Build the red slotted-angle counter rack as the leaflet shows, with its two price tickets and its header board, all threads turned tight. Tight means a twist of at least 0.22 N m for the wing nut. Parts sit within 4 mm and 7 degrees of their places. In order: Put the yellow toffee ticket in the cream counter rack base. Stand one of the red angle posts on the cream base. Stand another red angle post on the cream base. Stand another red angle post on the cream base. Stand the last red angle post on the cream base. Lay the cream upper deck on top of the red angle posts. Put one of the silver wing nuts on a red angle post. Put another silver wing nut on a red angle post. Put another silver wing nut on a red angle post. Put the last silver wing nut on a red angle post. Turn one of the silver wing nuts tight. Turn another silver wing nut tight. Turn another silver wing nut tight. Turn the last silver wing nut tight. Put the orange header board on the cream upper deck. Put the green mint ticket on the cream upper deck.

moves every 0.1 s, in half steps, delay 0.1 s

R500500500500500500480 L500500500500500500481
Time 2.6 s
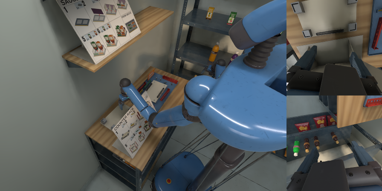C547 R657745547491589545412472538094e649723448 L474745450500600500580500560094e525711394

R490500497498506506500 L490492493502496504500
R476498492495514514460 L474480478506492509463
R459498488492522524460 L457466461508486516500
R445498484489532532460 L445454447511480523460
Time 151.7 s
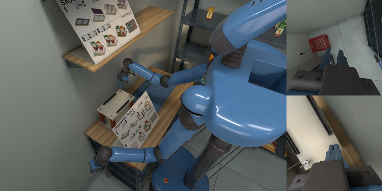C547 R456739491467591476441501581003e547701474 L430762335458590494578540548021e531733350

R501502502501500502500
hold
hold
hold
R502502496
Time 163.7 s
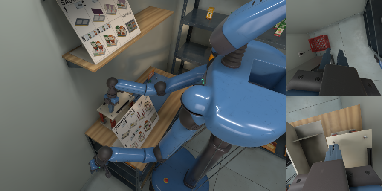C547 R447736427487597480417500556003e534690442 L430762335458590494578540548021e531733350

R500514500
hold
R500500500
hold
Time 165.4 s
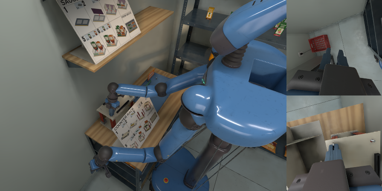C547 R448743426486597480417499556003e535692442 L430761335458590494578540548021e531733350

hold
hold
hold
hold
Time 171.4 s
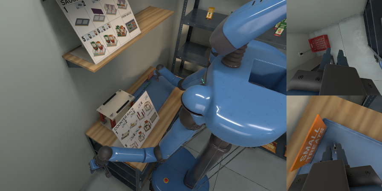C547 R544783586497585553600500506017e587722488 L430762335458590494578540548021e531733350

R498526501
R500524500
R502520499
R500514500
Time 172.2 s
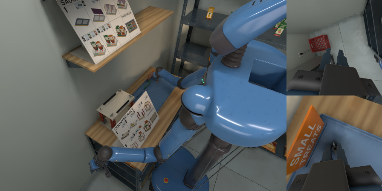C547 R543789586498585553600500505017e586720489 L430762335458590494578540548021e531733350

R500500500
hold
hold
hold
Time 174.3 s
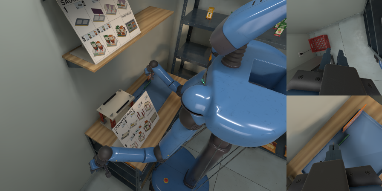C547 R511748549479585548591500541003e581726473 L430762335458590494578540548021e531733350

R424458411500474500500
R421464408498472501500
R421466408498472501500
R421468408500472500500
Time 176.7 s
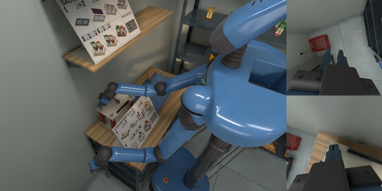C547 R424738442447585504507500600003e535691443 L430762335458590494578540548021e531733350

R501502502
hold
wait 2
R502502499
R502504496
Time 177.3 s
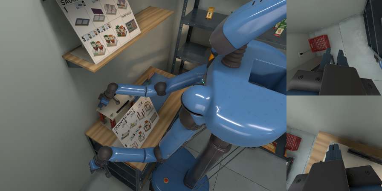C547 R424739442447585504508500600003e535691443 L430762335458590494578540548021e531733350

R502506496
R502506499
R503508501
R503508501
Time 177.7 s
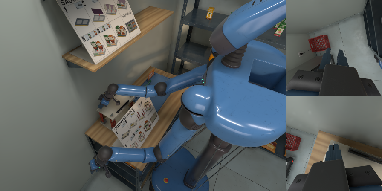C547 R424740442447585504507500600003e535691443 L430762335458590494578540548021e531733350

R500508500
R500506500
R500506500
R500508500
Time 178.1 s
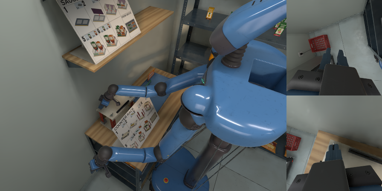C547 R424742442447585504508500600003e535691443 L430762335458590494578540548021e531733350

R500508500
R500508500
hold
R498502501
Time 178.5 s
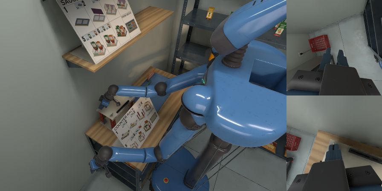C547 R424742442447585504508500600003e535691443 L431761335458590494578540548021e531733350

hold
hold
R500502500
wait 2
R500502500500500500511
hold
R500500500
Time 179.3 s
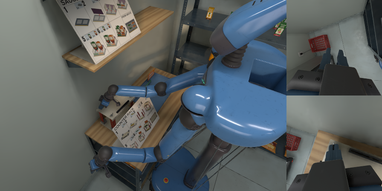C547 R424742442447585504508500600003e535691443 L430762335458590494578540548021e531733350

hold
hold
hold
hold
hold
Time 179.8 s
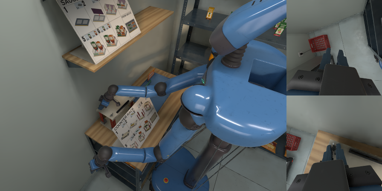C547 R424742442447585504508500600014e535691442 L430762335458590494578540548021e531733350

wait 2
R500490500 L499486520499506498503
R501480502 L496472545498514497506
R504472507500502500500 L494458568497522495500
R509470513496508498500 L493448585496526493505
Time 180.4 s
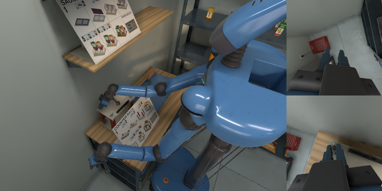C547 R425739442447585504508500600014e535692443 L430756344459591497583538540027e528732352

R520472530494518494500 L494444601496530491500
R531478551492530491507 L495446610496534491503
R545490573486542485500 L494452616495538492500
R557498589482552483513 L493458619493538490500
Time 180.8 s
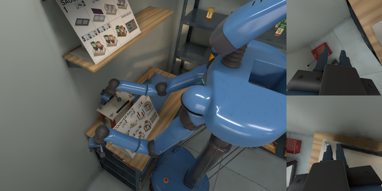C547 R433734455457590509534507594015e537694447 L428744371466594503594533512034e518728358

R565504596481560481500 L493464621493538490500
R567506600480562480512 L492466624495540492500
R567506600481562479500 L494468623495540492500
R566508595481560479500 L494470623495540492500
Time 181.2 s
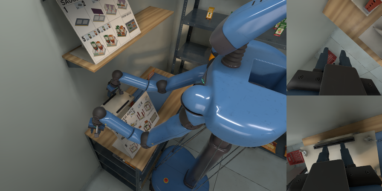C547 R445735474473596511570511571034e539696456 L426737395473596506595527486034e508721370

R558510582484552482500 L495476625495540492500
R547512565487542487500 L494484623495540492500
R533512543492530491500 L493494621493538493500
R519512526496518493500 L493502619493538493500
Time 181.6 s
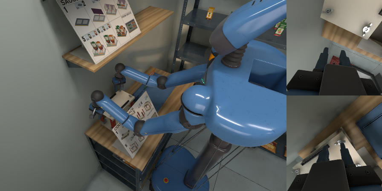C547 R456738489487599508590509542034e540695464 L425734426483598507586518453034e500710384

R509508511498508497500 L496510600496532493500
L499516579497526495500
L500520552499518498500
L500516529500510500500
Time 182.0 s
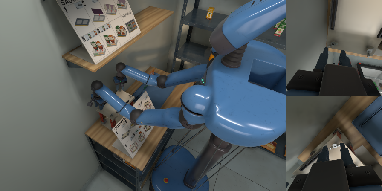C547 R457739490488599507591508540034e540695465 L424738441488599507577514438034e496700394

L500510512
L499502503
R500498500
L499500498500500500500
hold
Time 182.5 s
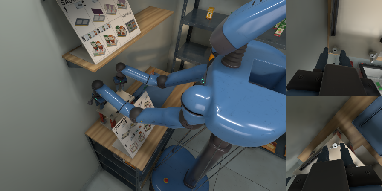C547 R457739490488599507591508540034e540695465 L424739442488599507577514437034e496700395

R502500499500500500466 L499498498500500500466
R508500495 L498498489
R517500489 L499500479
R525498484 L499500469
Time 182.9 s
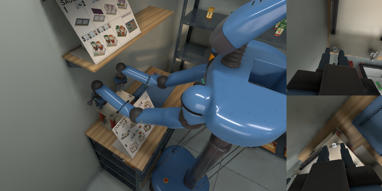C547 R458739489488599507591508540033e541697465 L424739440488599507577514437011e496700393

R531500482 L498500463
R530500483 L496500464
R524502485 L496502472
R515514490 L500514481
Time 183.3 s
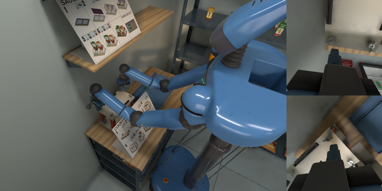C547 R464739486487599508591508540000e546704462 L423739433488599508577514437000e496703390

R506524494 L497524492
R476520496 L484518520
R447510496 L472508545
R439502494 L466502551
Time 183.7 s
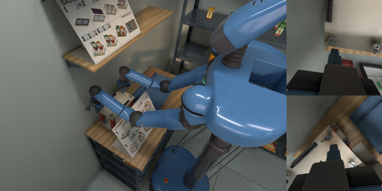C547 R458743484488599507591508540000e543700462 L419743438489599507577513437000e494700392

R447500496 L472502545
R469498518500500500500 L503498538
R484496541 L534496535
R486496556 L544498538
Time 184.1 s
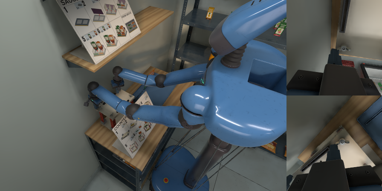C547 R451743489489599507591507540000e536689465 L420743445488599507577514438000e493694396

R486496556 L543498541
R510498538 L540498515
R537500521 L536500479
R551502510 L537502457
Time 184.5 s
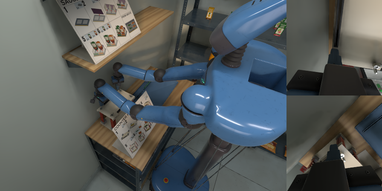C547 R453743497488599507591508540000e537688469 L428743448488599508577514437000e498700397

R550498501 L532500451
R535498477 L504500455
R520498454 L470500460
R515500445 L456500462
